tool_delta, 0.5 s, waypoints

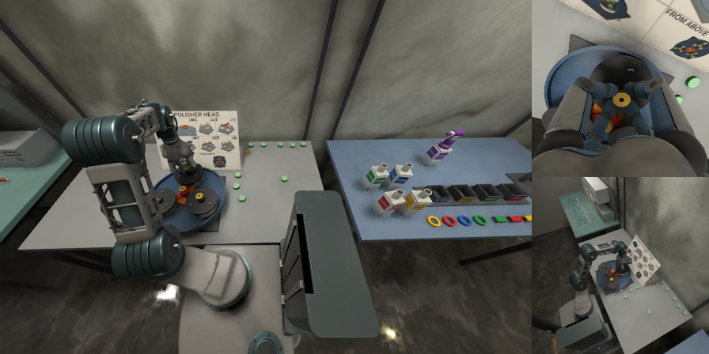R -361 609 529, 0 100 -1, 93 0 -37, 23, tips 0 -19 155, 21 0 157, 0 24 158, -20 0 157. Base. Head -90 52. Camera 743, 0 79 62, 100 0 0

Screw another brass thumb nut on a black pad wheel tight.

R501502499500500503505t500497500i503500500m500504500r497500500 B500500500 E501500
